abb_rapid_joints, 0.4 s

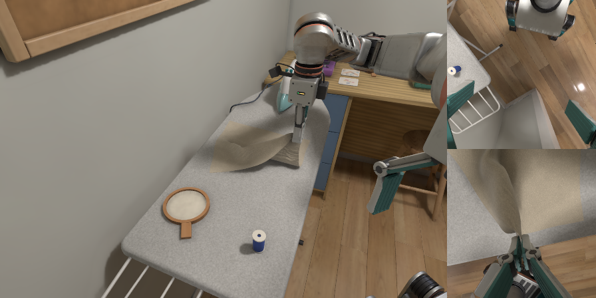R joints -49 65 65 138 -147 142 17, 259 -518 987, 1 1 -100, -73 -69 -1, 2. L joints 113 2 -85 90 -107 118 -129, 414 -65 1155, 0 0 -100, 0 100 0, 144. Torso joints 313. Camera 660 4 1422, -26 -76 -60, -94 35 -4
T_ROB_R: MoveAbsJ [-49.2,64.6,64.9,138.0,-147.1,141.7,17.2], vmax, fine, tool0;
T_ROB_R: g_MoveTo 1.9;
T_ROB_L: MoveAbsJ [113.0,1.9,-84.6,89.9,-106.8,117.6,-129.1], vmax, fine, tool0;
T_ROB_L: g_MoveTo 144.0;
Set_torso [312.8];

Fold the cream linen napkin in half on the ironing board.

T_ROB_R: MoveAbsJ [-59.5,50.5,71.2,135.4,-151.5,136.7,2.5], vmax, fine, tool0;
T_ROB_R: g_MoveTo 0.0;
